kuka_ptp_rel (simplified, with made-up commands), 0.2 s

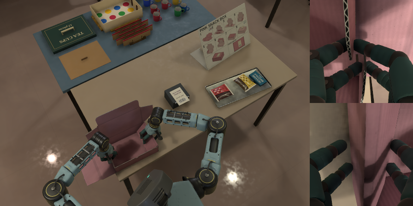R joints 83 50 -91 100 94 -74 -43, 483 -163 796, 0 24 -97, -2 97 24, 55, tips 19 -26 131, 19 45 131, -19 44 131, -19 -20 131. L joints 91 31 -99 94 91 -81 -29, 483 97 803, -1 0 -100, 4 100 0, 0, tips 19 -4 124, 19 -18 130, -19 -4 126, -19 10 127. Torso joints 581. Base. Camera -121 79 2224, 47 -22 -85, -46 -89 -2

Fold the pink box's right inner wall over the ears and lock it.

R: PTP_REL {A1 -1.13, A2 1.34, A3 0.61, A4 -0.01, A5 1.23, A6 1.51, A7 -1.82}
R: GRIP(56.0)
R: SET_index({index_x 0.0, index_y 1.4, index_z -0.1})
R: SET_ring({ring_x 0.0, ring_y 2.6, ring_z 0.0})
